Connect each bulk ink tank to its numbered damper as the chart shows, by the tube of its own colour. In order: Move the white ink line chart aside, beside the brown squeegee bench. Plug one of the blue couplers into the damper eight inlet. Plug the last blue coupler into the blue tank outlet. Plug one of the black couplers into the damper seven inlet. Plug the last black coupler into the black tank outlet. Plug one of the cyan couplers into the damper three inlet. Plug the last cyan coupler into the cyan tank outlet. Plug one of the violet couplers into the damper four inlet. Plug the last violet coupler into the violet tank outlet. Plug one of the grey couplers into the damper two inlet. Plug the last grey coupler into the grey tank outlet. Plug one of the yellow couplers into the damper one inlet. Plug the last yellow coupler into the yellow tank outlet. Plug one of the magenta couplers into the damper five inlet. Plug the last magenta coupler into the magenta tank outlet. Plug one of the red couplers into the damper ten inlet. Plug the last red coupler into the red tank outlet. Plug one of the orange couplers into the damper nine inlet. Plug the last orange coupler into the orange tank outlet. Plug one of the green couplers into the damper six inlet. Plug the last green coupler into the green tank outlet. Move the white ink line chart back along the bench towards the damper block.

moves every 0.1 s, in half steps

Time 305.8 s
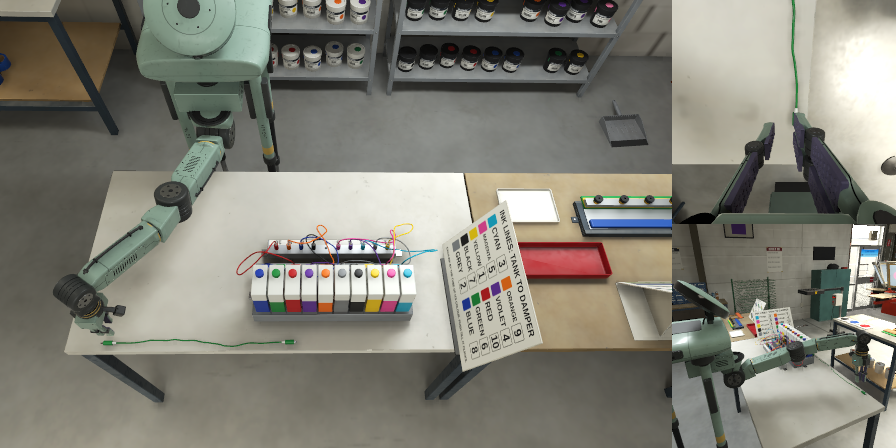C560 R344838365492600501499501400023e391798444

B518487500
B508494500
hold
hold
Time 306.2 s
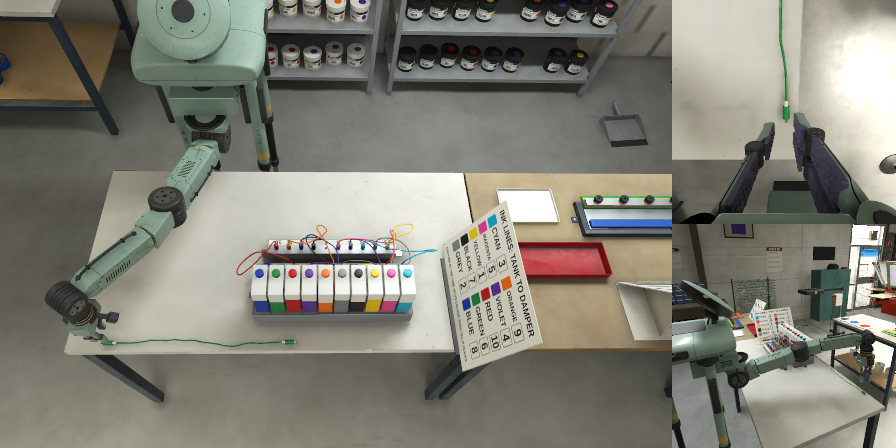C560 R342838362492600500499500400023e388798439

hold
hold
hold
hold
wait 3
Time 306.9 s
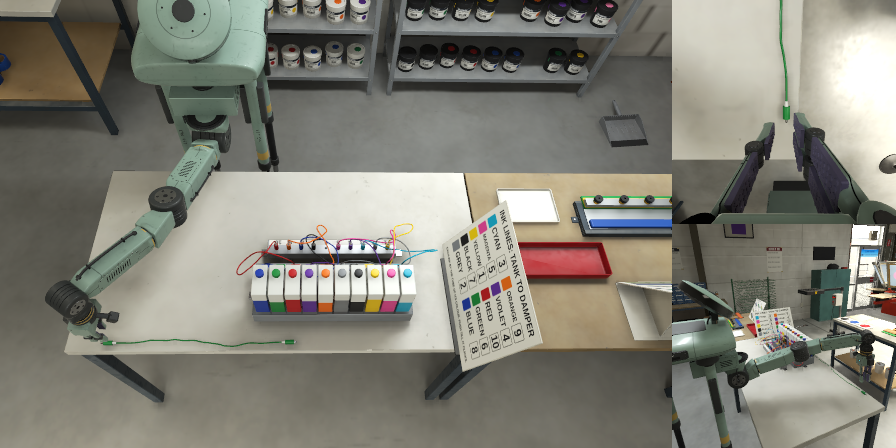C560 R342838362492600500499500400023e388798439

R504520498
R507544497500498500500
R511564495
R509570494
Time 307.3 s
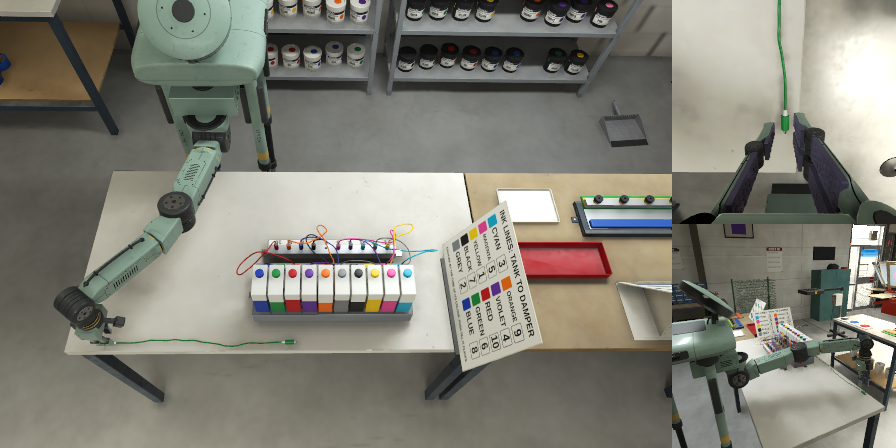C560 R343848361492600500500500400023e393802437

R507564497
R504546498499498502500
R500530500
R500518500
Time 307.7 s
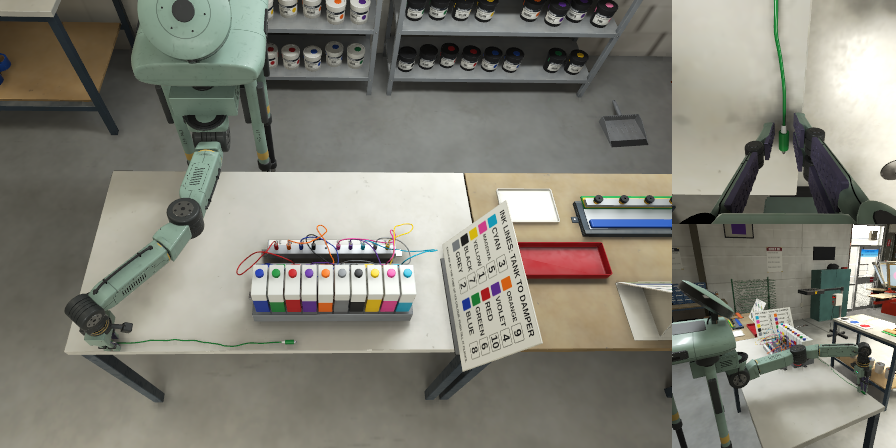C560 R344857361491600500501500400023e398808436

hold
R500502500
hold
hold
R500502500500500500476
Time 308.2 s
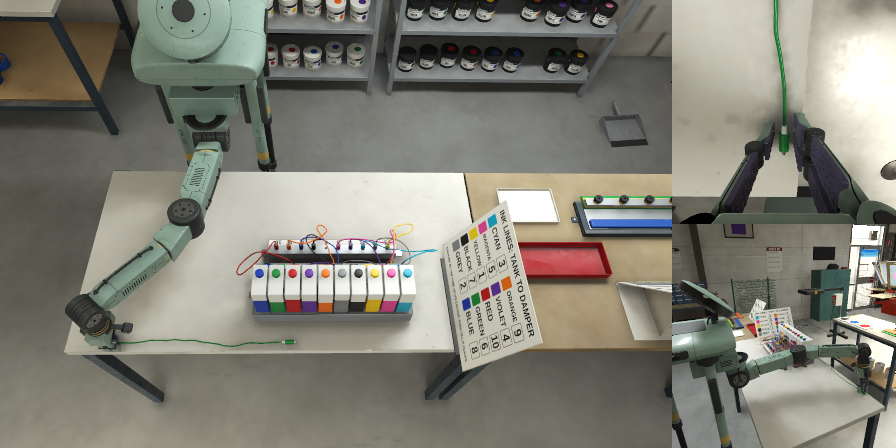C560 R344858361491600500500500400023e399809436

hold
hold
R500500500
hold
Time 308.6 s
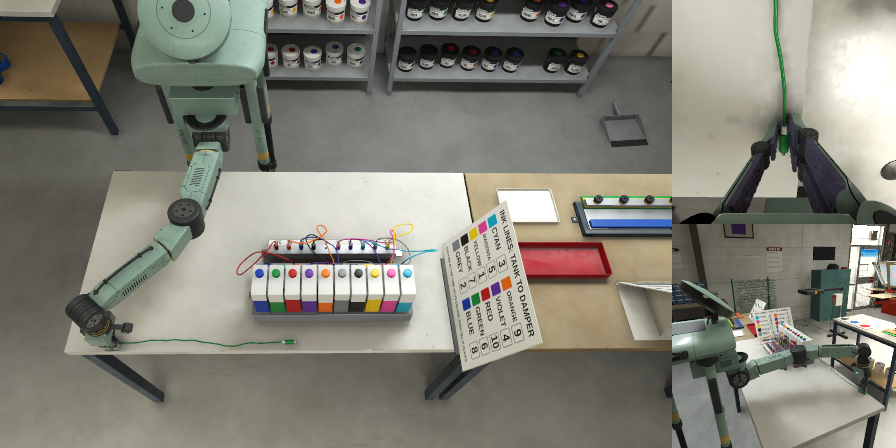C560 R344858361491600500500500400013e399809436

hold
hold
hold
R503492502
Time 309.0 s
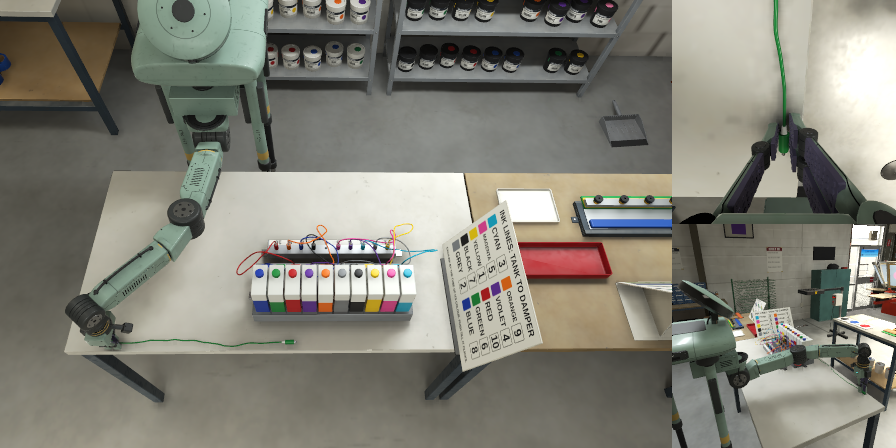C560 R344858361491600500500500400012e399809436

R511476508e516478501
R522460525e548472502
R531450556e587466505
R534456585
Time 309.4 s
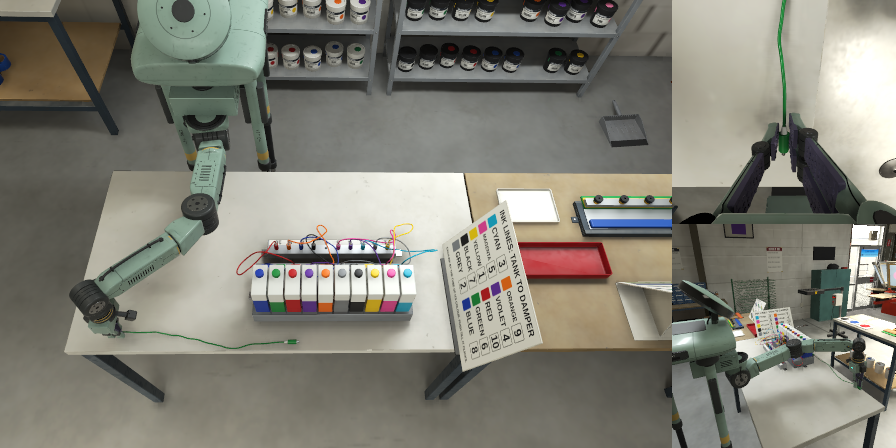C560 R349849369491600499501499400012e410803437

R533472613503500500500
R530482628e610480528
R526488630503498500500e595480532
R526492630e584482534
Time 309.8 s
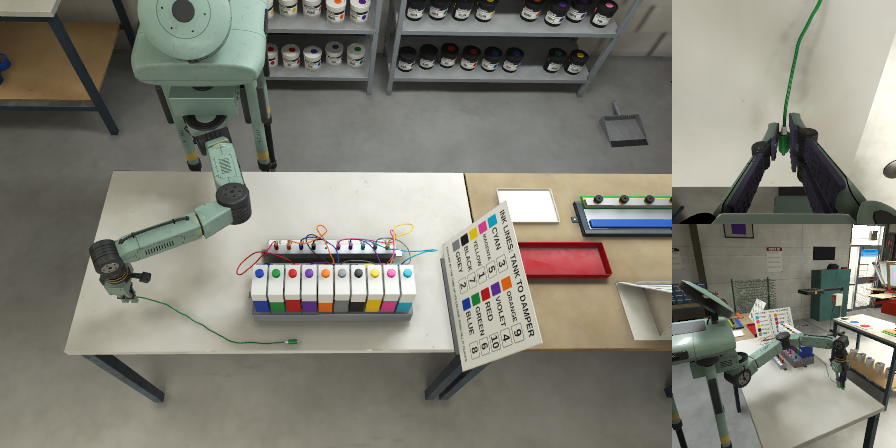C560 R355846396492600498502498400012e434798443

R524492626e572488533
R520494604e554492528
R513496575504500498500e532490520
R508498545
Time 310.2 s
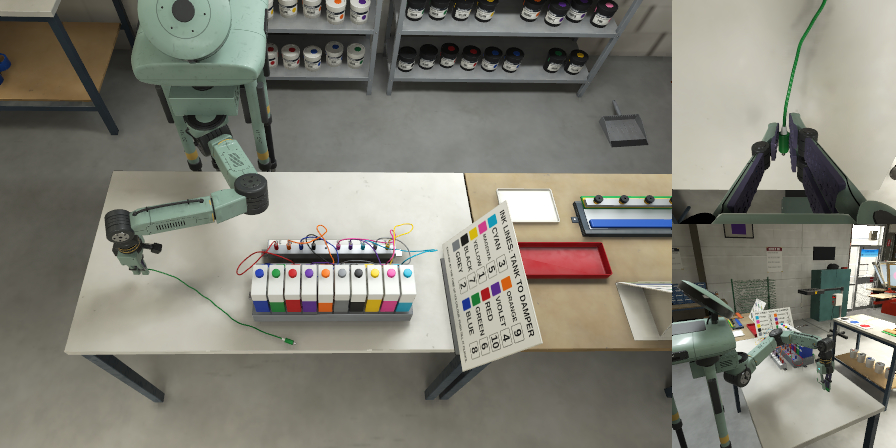C560 R359845416492600499502499400012e447796449

hold
hold
hold
B497502500
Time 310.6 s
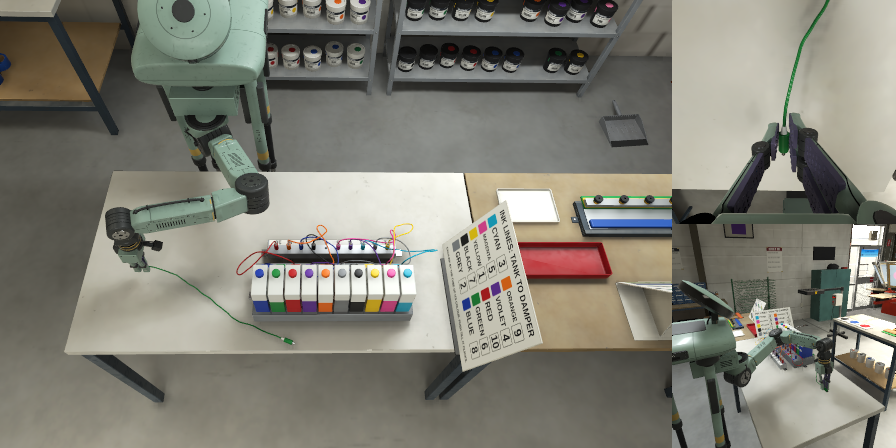C560 R359845417493600500502500400012e447795449

B489507500
R500498503 B477513500
B466520501
B456525501
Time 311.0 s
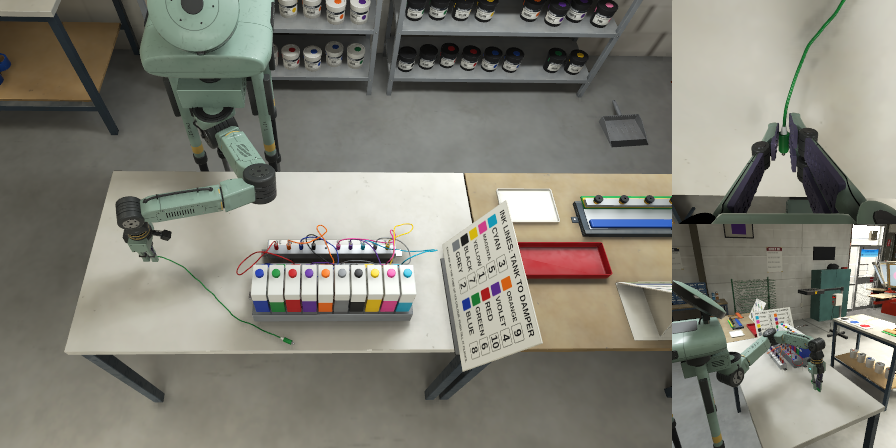C560 R366845428493600500502500400012e452795458

B450529501
B447531501
B448530501
B449529500
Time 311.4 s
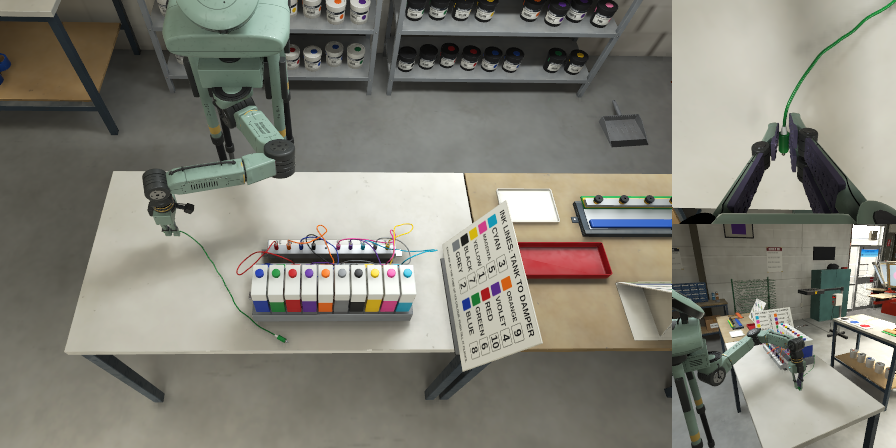C560 R379844451492600500502500400012e465795481

B456525500
B464521501
B475515501
B486509500
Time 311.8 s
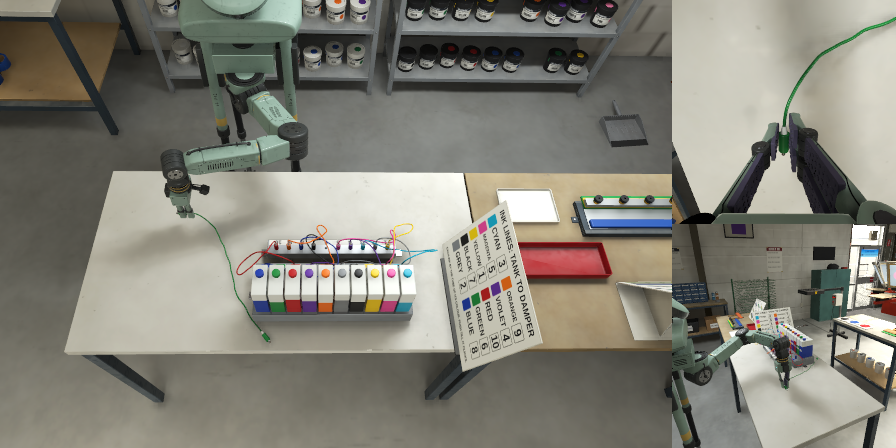C560 R388844466492600499502499400012e475795498

hold
hold
hold
hold
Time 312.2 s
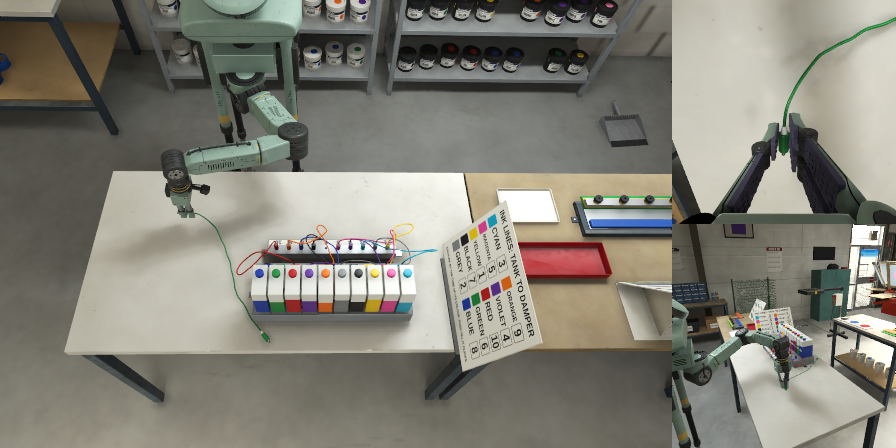C560 R387845466493600500502500400012e475795499

hold
hold
hold
R520496502498500496500
R544490504496502492500
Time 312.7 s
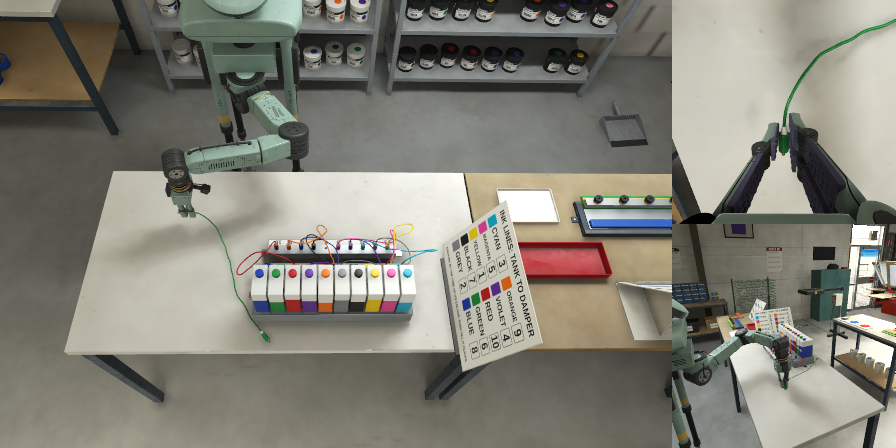C560 R389844466494600499502499400012e476795499

R576482507493502485500e540478533
R605476507492502480500e553468549
R622472510489504478500e561466562
R630472510488504475500e562470568
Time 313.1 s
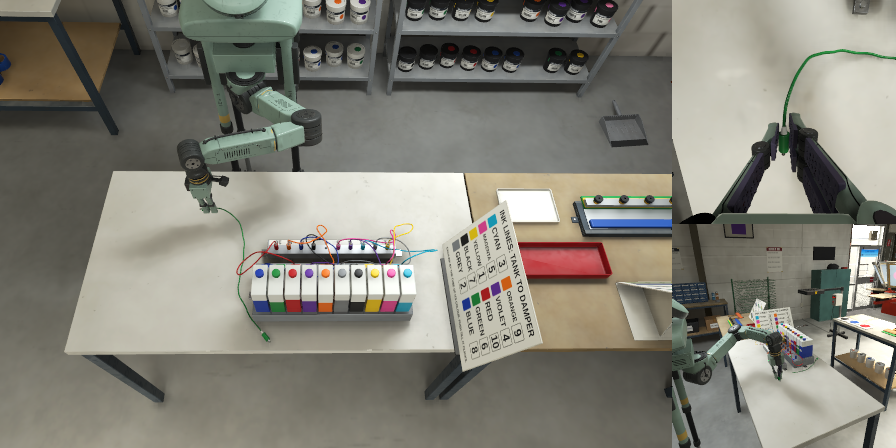C560 R410839468506600492499492400012e488790510

R630472510490504473500e557474569
R627470511490504473500e553476574
R630470510490504473500e551478580
R630470510490504473500e548482582
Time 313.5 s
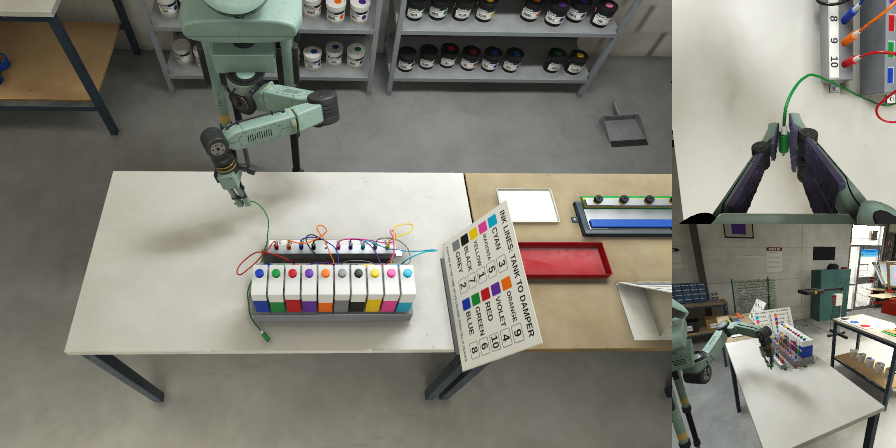C560 R437833470524596483494484401012e500785526

R632470510490502473500e546490584
R629472507490504473500e541494585
R625478502487508474500e538500585
R616484495484516474500e535508586
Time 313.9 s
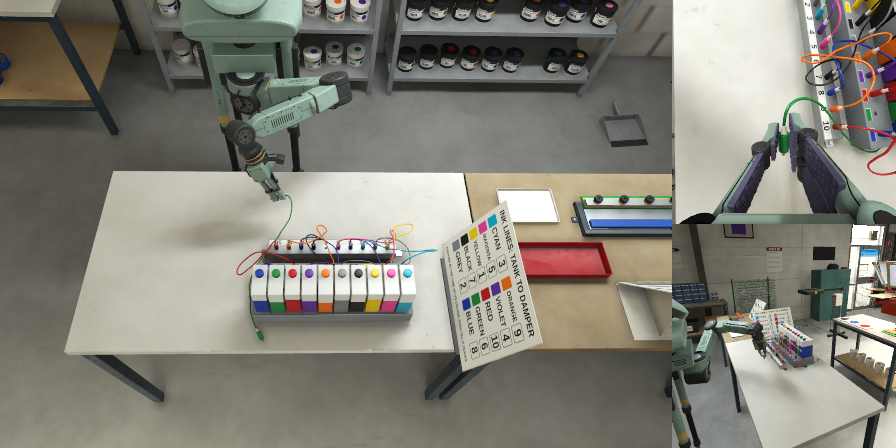C560 R466828471541588474486477404012e510784545

R604492485481530472500e537524590
R592498477476544468500e539542598
R573502468472552463500e534550597
R565506460471554458500e530558594
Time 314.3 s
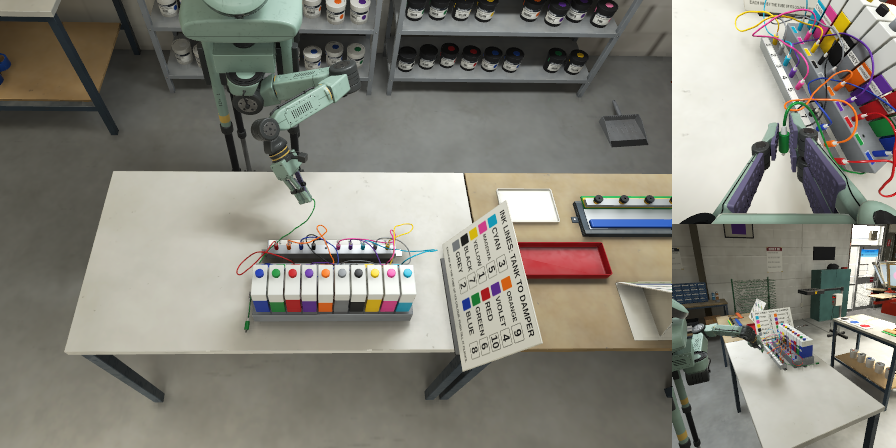C560 R486827467548570447454469417012e518792565

R554510450470552452500e520556580
R544512441469550447500e515558562
R530512433470542442500
R520516429470536442500
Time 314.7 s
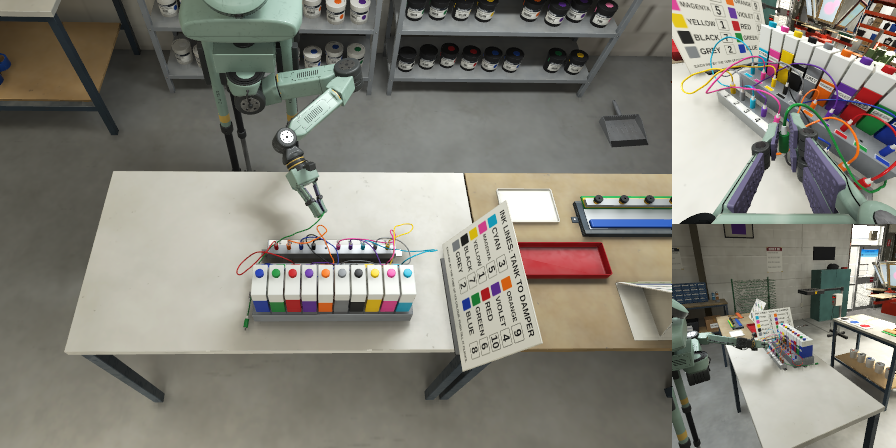C560 R496829455545537419419480445012e521803578

R514530427474528450500
R512540430480518462500
R510542444487510476500
R508536461494504488500
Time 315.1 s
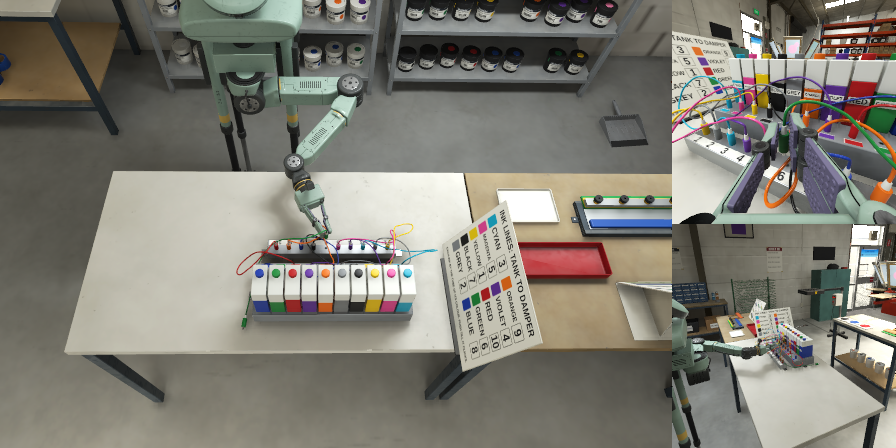C560 R500836441540512409409499459012e523817572

R503522482
hold
hold
hold
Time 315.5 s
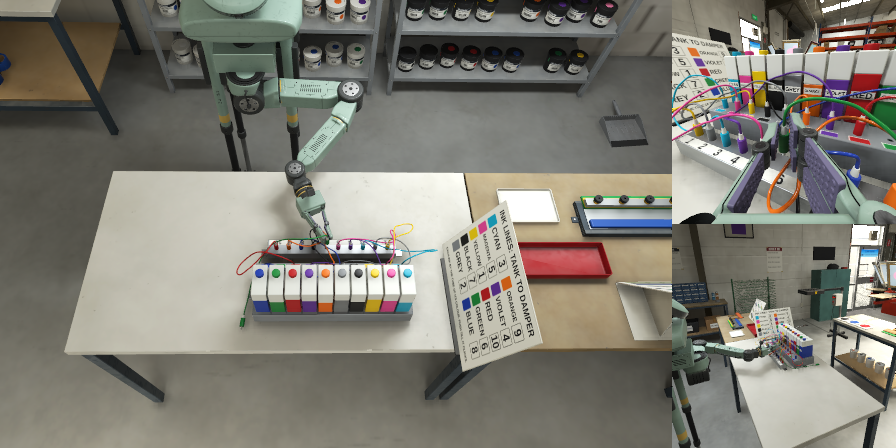C560 R500838439540510409409500460012e523819570

hold
R500500497
hold
hold
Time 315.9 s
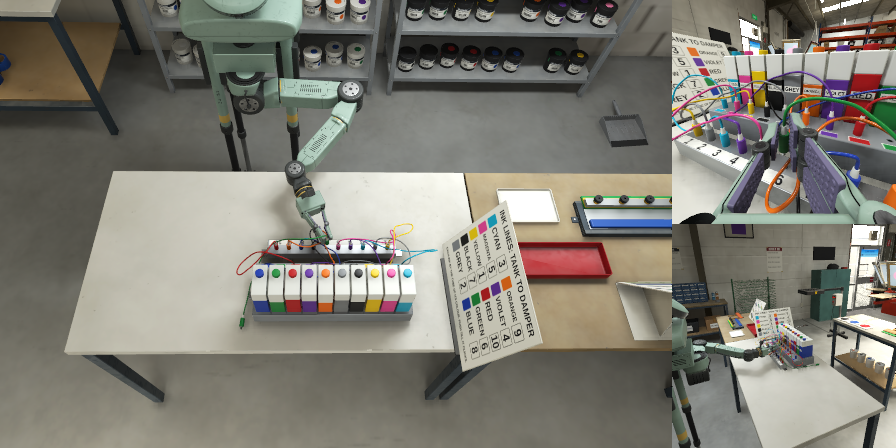C560 R500838438540510409409500460012e523819570

R498500499
hold
hold
R498508499
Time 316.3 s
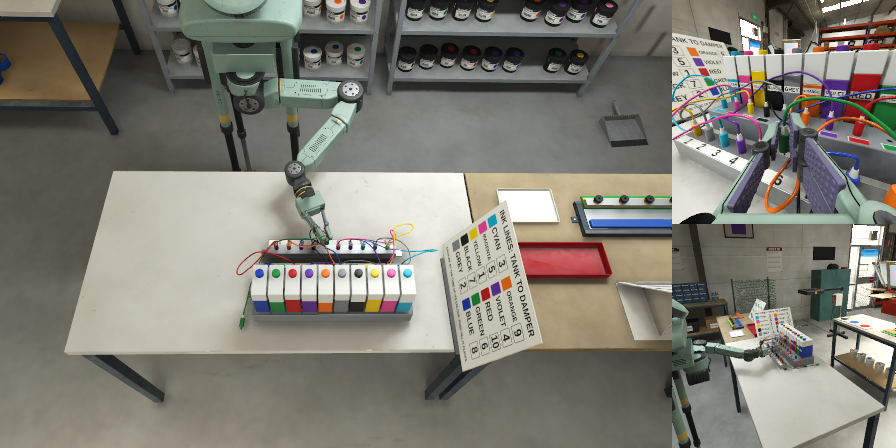C560 R500838438540510409409500460012e523819570

R494516498
R494514498
R498508499
hold
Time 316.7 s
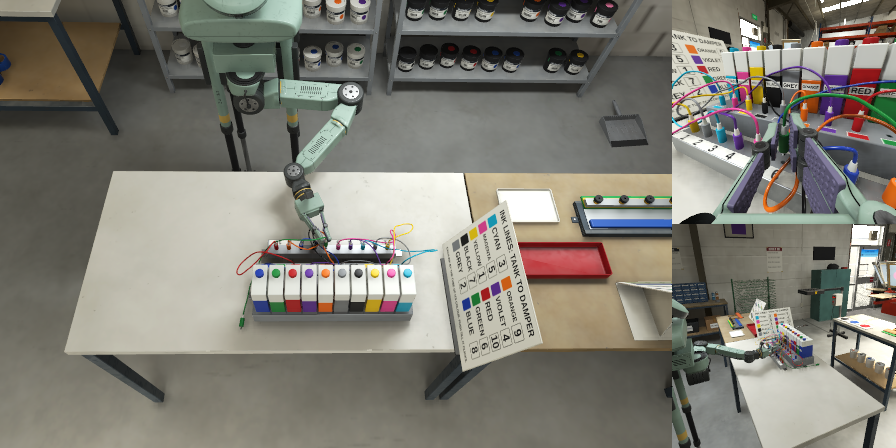C560 R499841438540510409409500460012e523821569

hold
hold
hold
R503504500
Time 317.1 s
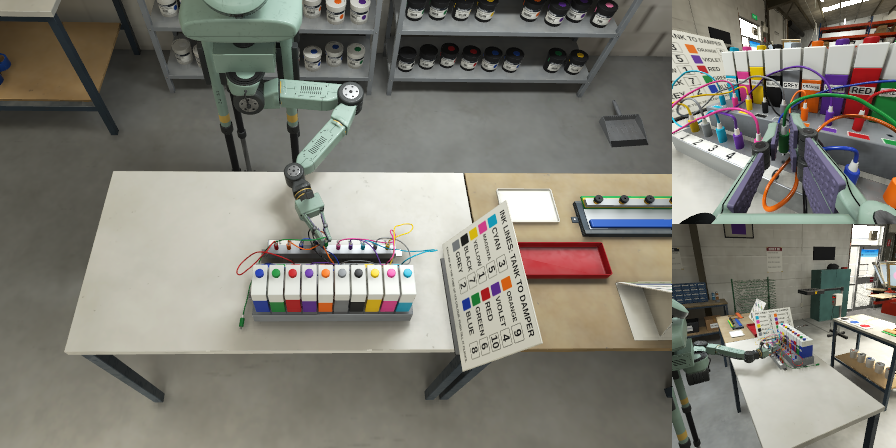C560 R499841438540510409409500460012e523821569

R506510499
R504512498
R500512500
R492508501
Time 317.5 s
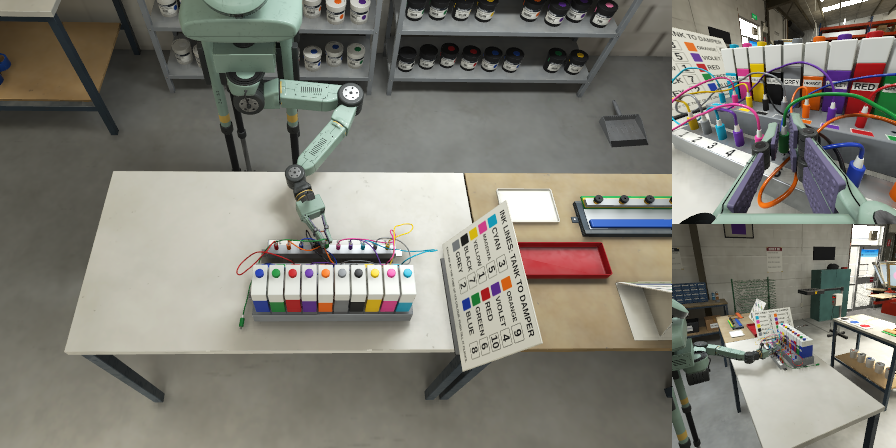C560 R500843438540510409409500460012e523823569

R486502502
R486500502
R489500502
R492500501
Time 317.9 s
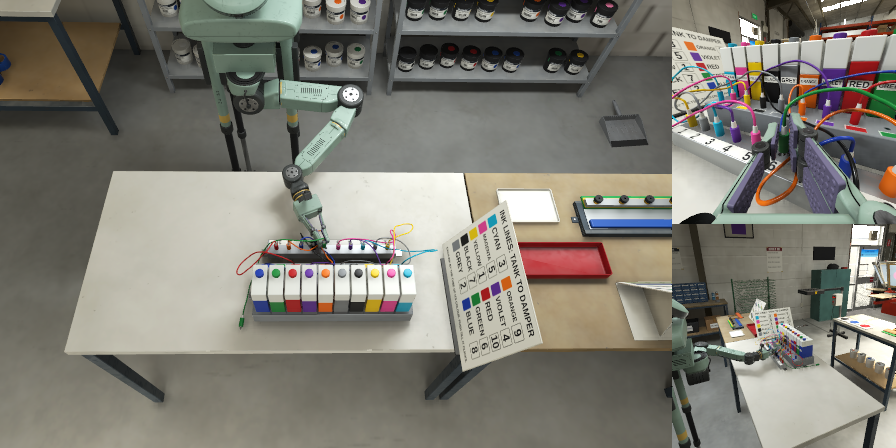C560 R498843438540510409409500459012e523823568

R492500501
R493500500
hold
R501500498
